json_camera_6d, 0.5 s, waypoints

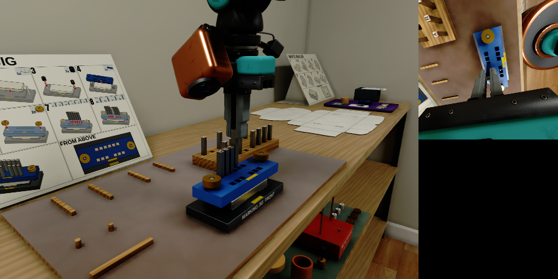R 46 -16 488, 1 96 28, 77 17 -62, 9. Camera 258, -1 -96 -28
{"arm": {"position": [0.046, -0.016, 0.488], "rotation": [0.643, -0.218, 0.734, 0.766, 0.174, -0.619], "gripper": 0.009}}

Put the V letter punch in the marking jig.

{"arm": {"position": [0.048, -0.012, 0.490], "rotation": [0.637, -0.220, 0.739, 0.771, 0.172, -0.614], "gripper": 0.000}}
